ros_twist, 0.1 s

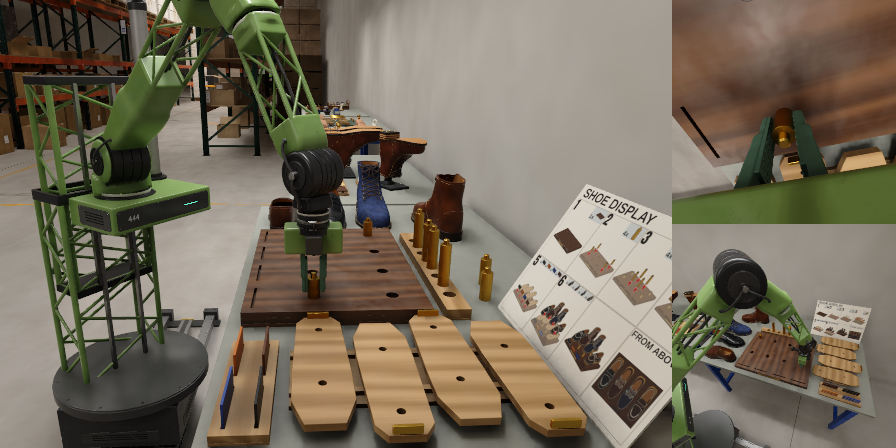R 850 -138 45, 1 0 -100, 80 60 1, 24. Base. Camera 1383 -893 467, -51 81 -29, 84 54 1

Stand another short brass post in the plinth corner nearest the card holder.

twist: {linear: {x: 0.000, y: 0.000, z: 0.000}, angular: {x: 0.00, y: 0.00, z: 0.00}}
gripper: {position: 0.040}
cmd_vel: {linear: {x: 0.000, y: 0.000}, angular: {z: 0.00}}
